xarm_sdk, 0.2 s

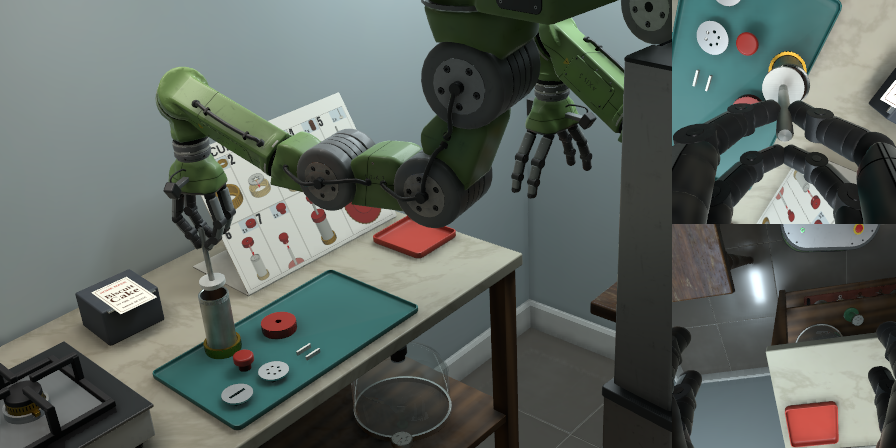R 324 -216 220, 0 0 -100, 0 100 0, 126, tips 18 -74 147, 18 74 147, -18 74 147, -18 -74 147. L 591 346 228, -1 1 -100, 87 49 0, 4, tips 18 10 147, 18 -10 146, -18 -5 145, -18 5 145. Base. Camera -708 996 947, 73 -51 -45, -61 -78 -10
right.set_servo_cartesian([324.1, -215.5, 219.8, -180.0, -0.1, -180.0])
right.set_gripper_position(850)
right.move_thumb(18.4, -73.8, 146.7)
right.move_index(18.4, 73.6, 146.7)
right.move_middle(-18.4, 73.7, 146.7)
right.move_ring(-18.4, -73.6, 146.7)
left.set_servo_cartesian([591.5, 346.3, 227.5, -179.8, -0.4, 119.3])
left.set_gripper_position(24)
left.move_thumb(18.2, 9.5, 146.6)
left.move_index(18.4, -10.1, 146.4)
left.move_middle(-18.4, -4.7, 145.4)
left.move_ring(-18.4, 5.5, 145.4)
base.move(0.0, 0.0, 0.0)

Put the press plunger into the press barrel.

right.set_servo_cartesian([323.9, -215.3, 219.9, -180.0, -0.1, -180.0])
left.set_servo_cartesian([596.7, 336.9, 219.5, -180.0, -0.2, 119.3])
left.set_gripper_position(0)
left.move_thumb(18.0, -7.5, 138.4)
left.move_index(18.4, 15.7, 132.5)
left.move_middle(-18.4, 16.9, 132.3)
left.move_ring(-18.4, -16.2, 133.1)
base.move(-0.1, 0.1, 0.0)
